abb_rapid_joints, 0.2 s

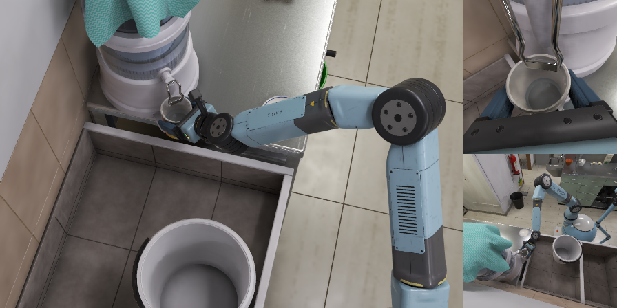R joints -17 47 52 110 -141 27 -67, 596 658 90, 38 72 -57, 89 -46 0, 82. Camera -175 348 1649, 41 8 -91, 24 -97 2
MoveAbsJ [-17.0,46.6,52.0,110.2,-141.4,26.9,-67.0], vmax, fine, tool0;
g_MoveTo 81.7;

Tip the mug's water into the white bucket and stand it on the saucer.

MoveAbsJ [-16.7,45.1,53.9,114.3,-141.7,30.2,-64.9], vmax, fine, tool0;
g_MoveTo 72.0;
